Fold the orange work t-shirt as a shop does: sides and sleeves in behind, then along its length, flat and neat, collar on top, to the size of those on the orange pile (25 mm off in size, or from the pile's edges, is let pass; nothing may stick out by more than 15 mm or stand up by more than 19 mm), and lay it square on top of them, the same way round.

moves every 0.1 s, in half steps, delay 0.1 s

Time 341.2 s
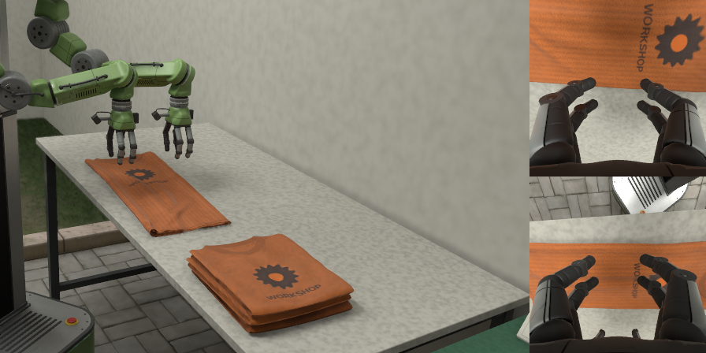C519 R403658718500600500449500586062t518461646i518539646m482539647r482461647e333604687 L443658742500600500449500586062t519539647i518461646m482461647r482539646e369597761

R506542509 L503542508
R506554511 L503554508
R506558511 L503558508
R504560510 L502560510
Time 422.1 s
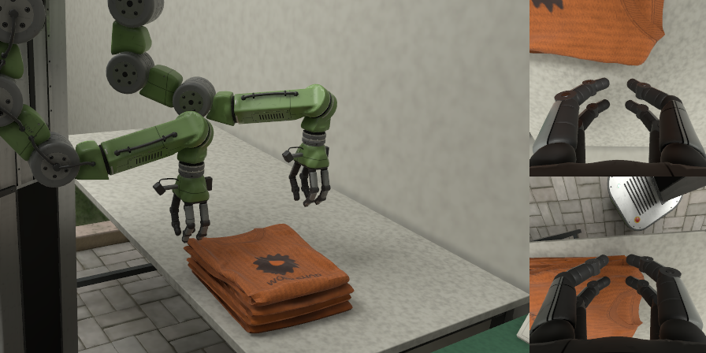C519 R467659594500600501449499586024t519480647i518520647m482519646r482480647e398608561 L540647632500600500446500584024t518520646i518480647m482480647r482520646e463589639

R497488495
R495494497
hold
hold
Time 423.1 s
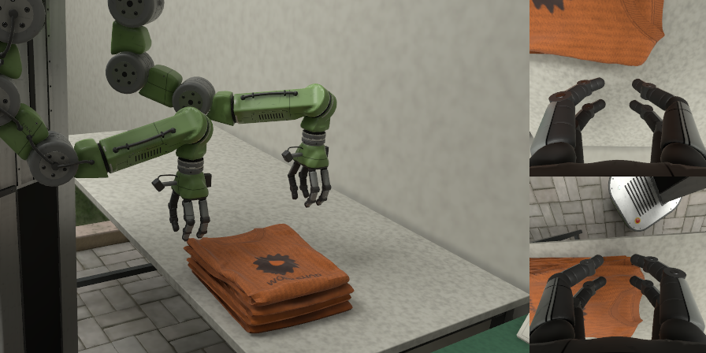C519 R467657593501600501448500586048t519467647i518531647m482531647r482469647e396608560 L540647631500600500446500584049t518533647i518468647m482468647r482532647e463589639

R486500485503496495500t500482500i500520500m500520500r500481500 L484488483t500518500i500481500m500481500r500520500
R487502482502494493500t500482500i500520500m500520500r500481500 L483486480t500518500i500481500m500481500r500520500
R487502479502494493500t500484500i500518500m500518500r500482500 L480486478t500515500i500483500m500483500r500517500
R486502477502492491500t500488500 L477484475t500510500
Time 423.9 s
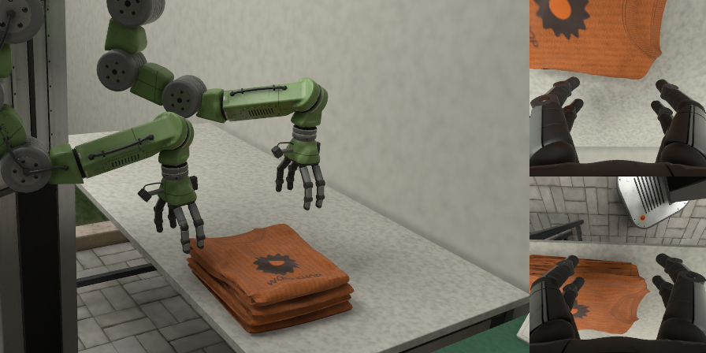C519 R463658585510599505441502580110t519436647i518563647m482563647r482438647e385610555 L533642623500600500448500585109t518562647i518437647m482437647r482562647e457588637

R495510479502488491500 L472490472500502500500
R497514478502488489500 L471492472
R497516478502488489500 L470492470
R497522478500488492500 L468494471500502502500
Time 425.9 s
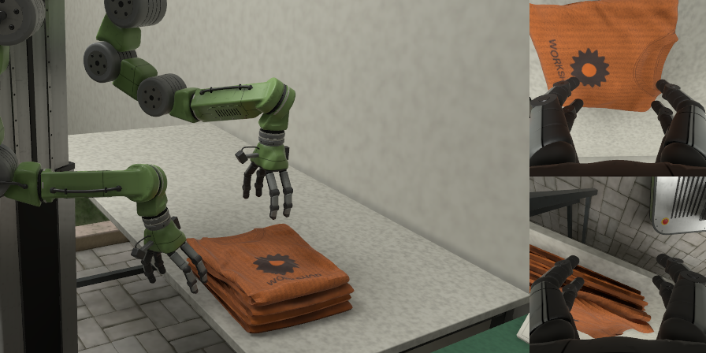C519 R464678571529595512419518556110t519437647i518563646m482563647r482437646e370613552 L512639599500600501449499586109t518562647i518437647m482437647r482562647e444587634

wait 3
L499500502
R499500502
hold
hold
R498498500
L498498500
hold
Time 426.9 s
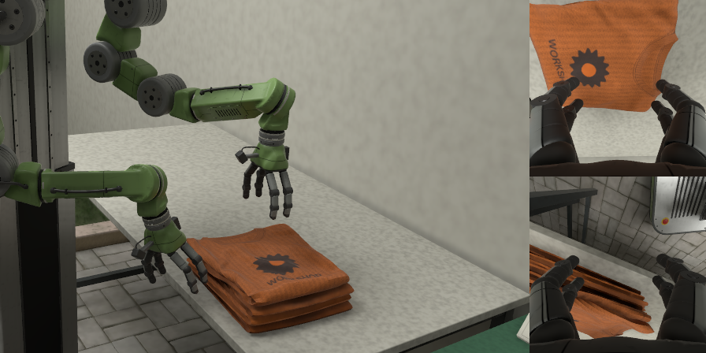C519 R464678571529595512419518556110t519437647i518563646m482563647r482437646e370613552 L512639599500600501449499586109t518562647i518437647m482437647r482562647e444587634

R497498503500502500500
R497498505502506501500
R497496505504510501500
R498496507504514501500
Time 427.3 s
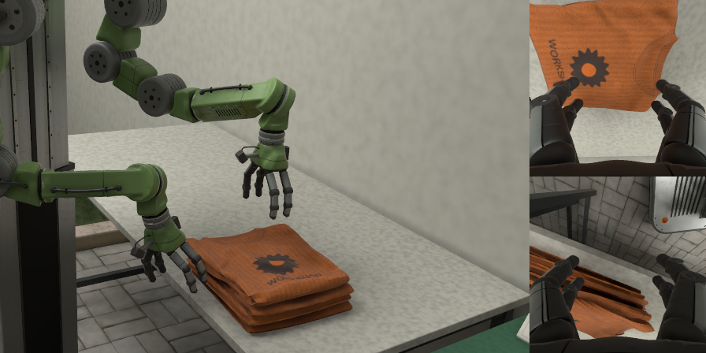C519 R464678571529595512421517559110t519437647i518563646m482563647r482437646e370613552 L512639599500600501449499586109t518562647i518437647m482437647r482562647e444587634

R496494509507516502500
R495494512509518502500
R495494514509520502500
R496494516509522504500
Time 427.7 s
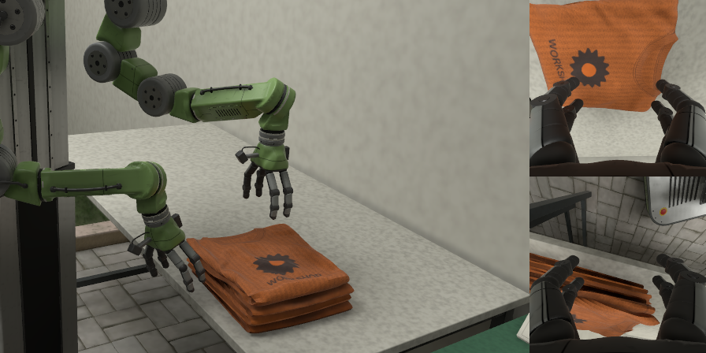C519 R463677574529595513429512570110t519437647i518563646m482563647r482437646e369613552 L512639599500600501449499586109t518562647i518437647m482437647r482562647e444587634

R498492517511526503500
R498490517513528503500
R498492519514528505500
R500492518512526505500
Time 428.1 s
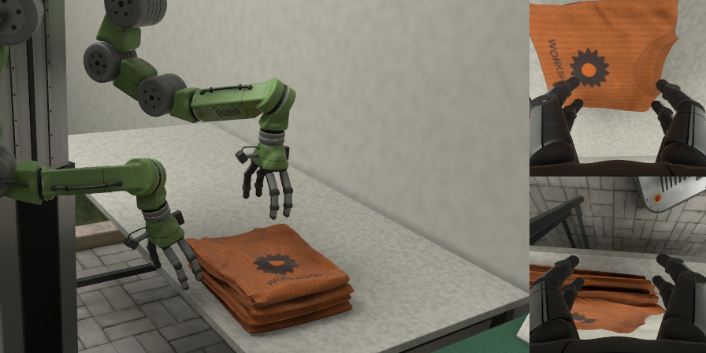C519 R463675577529594516444503583110t519437647i518563646m482563647r482437646e370613552 L512639599500600501449499586109t518562647i518437647m482437647r482562647e445587634

R502492518511524503500
R504494517509518502500
R506496515505510503500
R509498512502504501500
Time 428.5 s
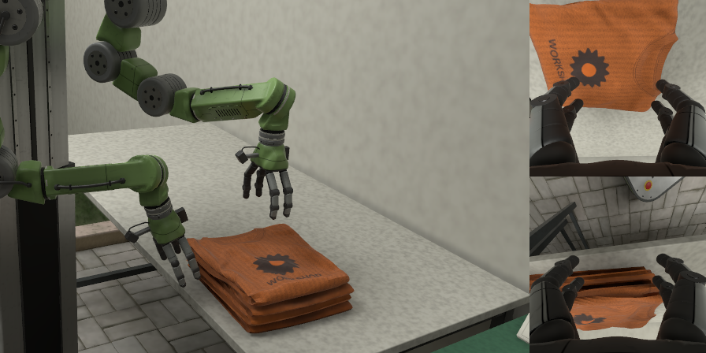C519 R465674581529594518456497590110t519437647i518563646m482563647r482437646e371614552 L512639599500600501449499586109t518562647i518437647m482437647r482562647e445587634

R513498511
R513498511
R511498510
R510498506
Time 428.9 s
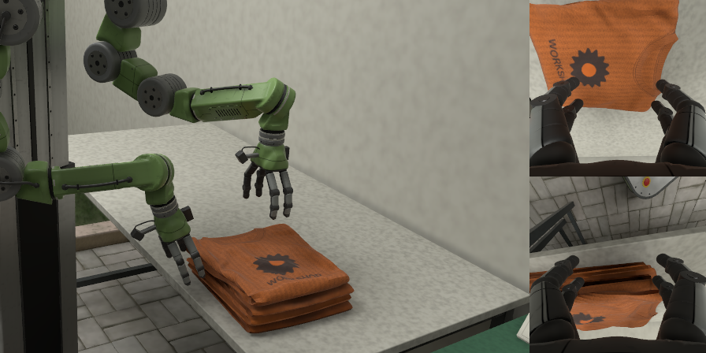C519 R468674583529594518456496590110t519437647i518563646m482563647r482437646e375614552 L512639599500600501449499586109t518562647i518437647m482437647r482562647e444587634

R507500504
R505500505
R503500505
hold
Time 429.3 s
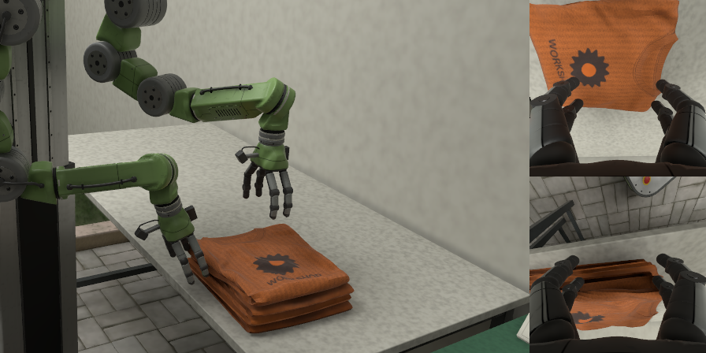C519 R469674584529594518456496590110t519437647i518563646m482563647r482437646e377614553 L512639599500600501449499586109t518562647i518437647m482437647r482562647e444587634

R500498502
hold
R500498500
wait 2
R496500499
hold
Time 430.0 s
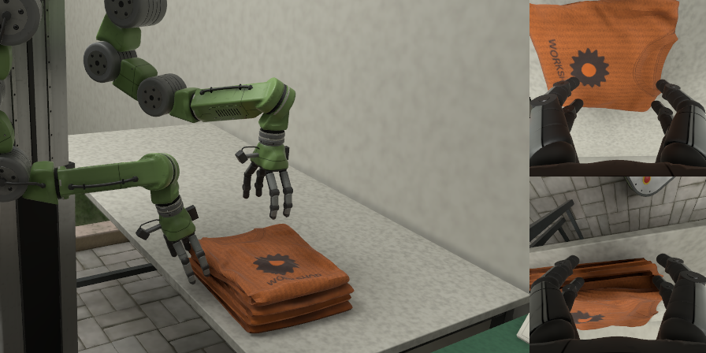C519 R470674584529594518456496590110t519437647i518563646m482563647r482437646e377614553 L512639599500600501449499586109t518562647i518437647m482437647r482562647e444587634

R491500496
R488498495
R485498491
R483500490
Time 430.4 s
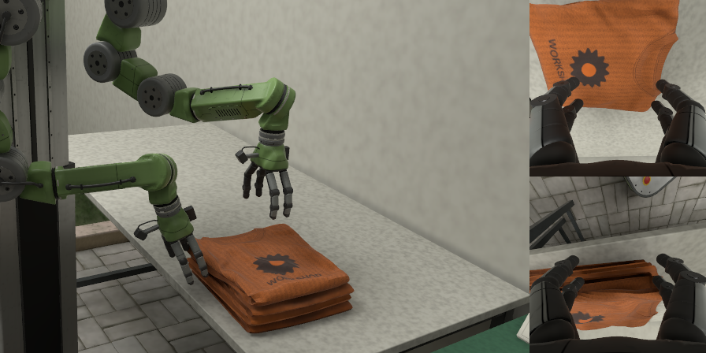C519 R468674583529594518456496590110t519437647i518563646m482563647r482437646e375614552 L512639599500600501449499586109t518562647i518437647m482437647r482562647e444587634

R481500490
R483500488498498499500
R484502485495490497500
R487504482493482498500
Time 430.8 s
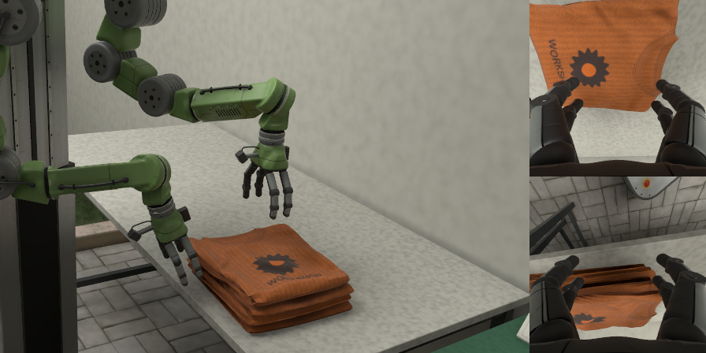C519 R465674581529594518455497589110t519437647i518563646m482563647r482437646e371614551 L512639599500600501449499586109t518562647i518437647m482437647r482562647e444587634

R493506479489476497500
R495508479486470495500
R497508478484468494500
R497508480486468495500
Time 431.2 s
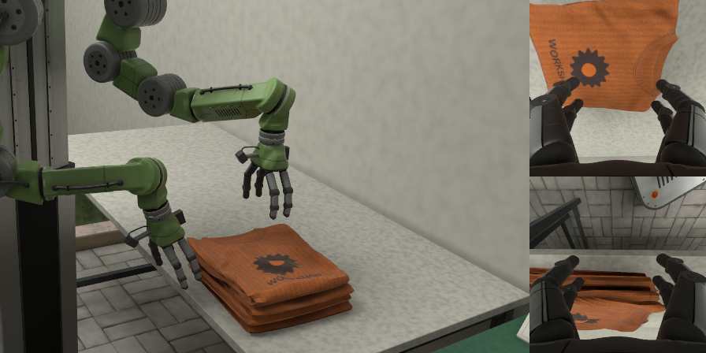C519 R463676576529594516439505579110t519437647i518563646m482563647r482437646e369613552 L512639599500600501449499586109t518562647i518437647m482437647r482562647e445587634

R500508482486470495500
R501506485486472495500
R501506487489476497500
R502504489491482498500
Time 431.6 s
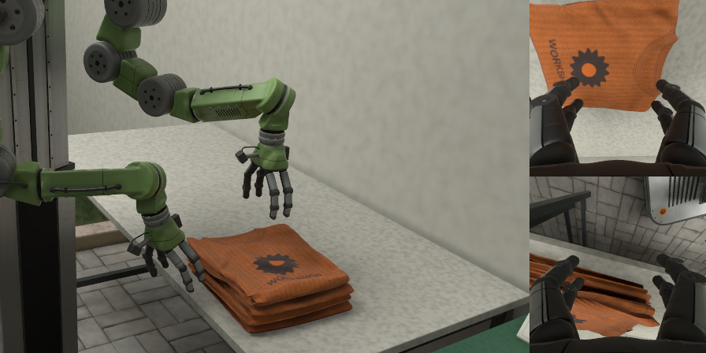C519 R464677572529595513424515563110t519437647i518563646m482563647r482437646e369613552 L512639599500600501449499586109t518562647i518437647m482437647r482562647e445587634

R502502493493488498500
R501500496496492499500
R498500499
hold
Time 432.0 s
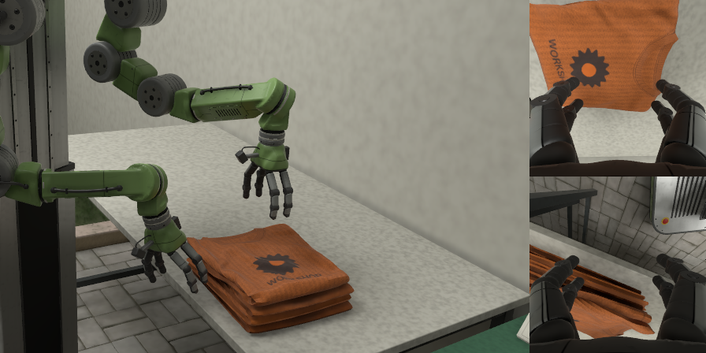C519 R464678571529595512419518556110t519437647i518563646m482563647r482437646e370613552 L512639599500600501449499586109t518562647i518437647m482437647r482562647e444587634

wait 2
R498498500t500505500i500494500m500495500r500506500
R498496500t500511500i500488500m500490500r500512500
R499492502500502500500t500511500i500487500m500489500r500513500
R499490502500502502500t500508499i500487500m500489499r500512500 L500498502
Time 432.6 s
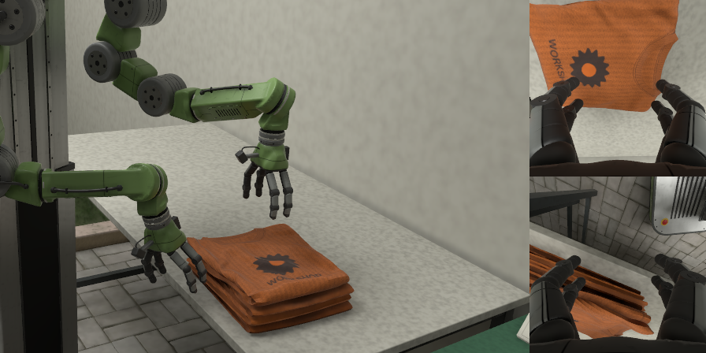C519 R464678571529595511419518556095t519444647i518556646m482557647r482445646e370613552 L512639599500600501449499586109t518562647i518437647m482437647r482562647e445587634

R497486503500504502500t500505500i500487500m500489500r500513500
R497482505501506504500t500504500i500487500m500488500r500512500 L501500504
R498480507501506504500t500505500i500488500m500487500r500512500 L501500504
R497478505499508504500t500507500i500488500m500488500r500512500 L503498505
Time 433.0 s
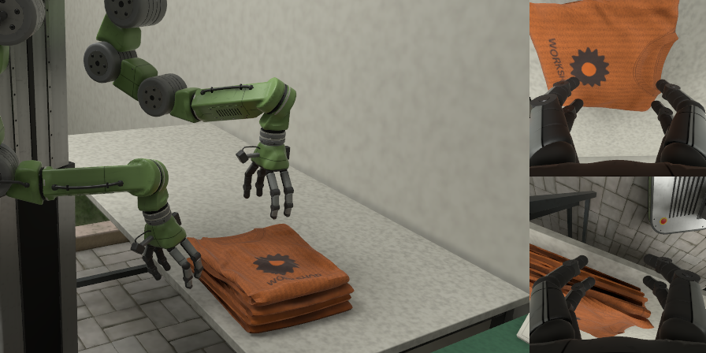C519 R464675572527596511421516559073t519452647i518541646m482544647r482459646e371613552 L513639600499600501449499586109t518562647i518437647m482437647r482562647e445587634

R496476507499508506500t500509500i500488500m500488500r500512500 L506498507
R496474509500510508500t500509500i500488500m500488500r500512500 L506498507
R497474511500510508500t500511500i500494500m500488500r500506500e515490501 L508498508
R497472513500512508500t500512500i500495500m500495500r500505500 L511498510e506504501
